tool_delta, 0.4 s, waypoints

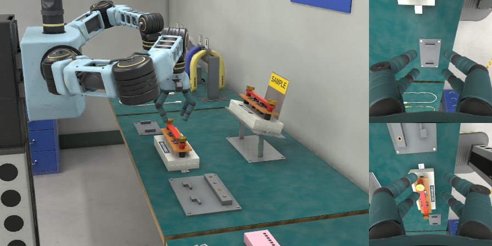R -31 437 1402, -2 100 9, -98 0 -18, 41, tips 18 -28 131, 19 29 131, -19 28 131, -19 -28 131. L -120 437 1762, -3 99 10, -97 0 -26, 41, tips 19 28 131, 19 -29 131, -19 -28 131, -19 28 131. Base. Camera 1436, 0 31 95, 100 0 0

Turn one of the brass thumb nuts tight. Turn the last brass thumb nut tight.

done
